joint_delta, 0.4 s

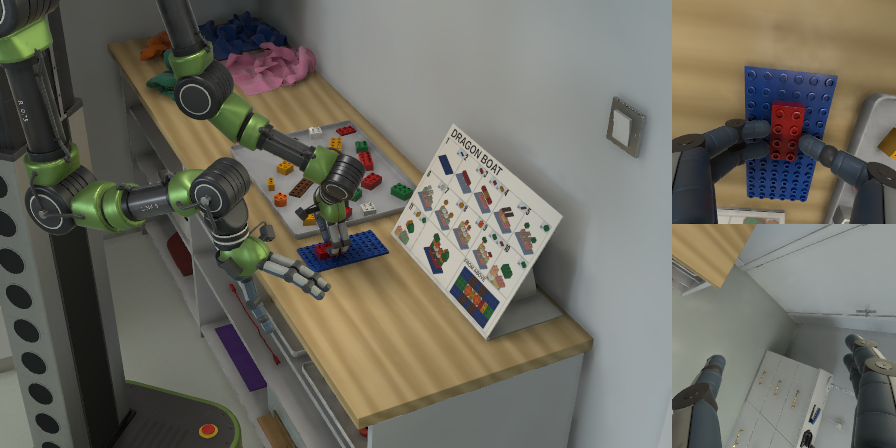R joints 6 -1 116 0 -106 -1, 560 -268 1073, 75 -7 -66, 66 -5 75, 126, tips 0 -75 146, 12 74 147, -12 74 147. L joints 3 8 61 -29 -96 -45, 424 294 786, 0 0 -100, -70 72 0, 27, tips 0 23 129, 12 -21 131, -12 -21 131. Torso joints 797. Base. Camera 1057 -1452 2106, -28 78 -56, 94 33 0

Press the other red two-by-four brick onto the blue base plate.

R500500500499500500500i500500500m500500500 L503480571497454477499t500500500i500499500m500499500 B500500500
